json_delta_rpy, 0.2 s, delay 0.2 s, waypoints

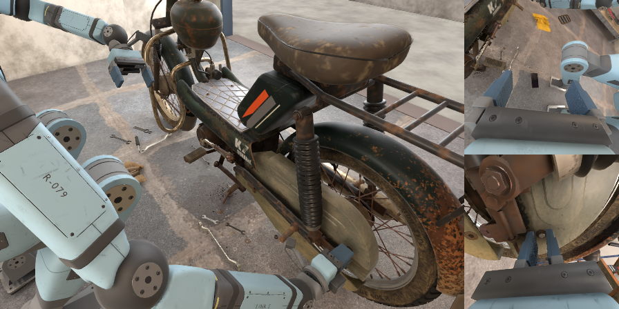R 553 -693 324, 99 -15 0, 0 1 100, 18. L 452 36 600, -19 -80 -57, -94 -1 33, 94. Camera 81 -775 986, 54 55 -64, 71 -71 -1

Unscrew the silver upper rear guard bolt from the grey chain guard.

{"right": {"position": {"x": 2.9, "y": 0.1, "z": 0.0}}, "left": {"position": {"x": 0.0, "y": 0.1, "z": 0.7}}}
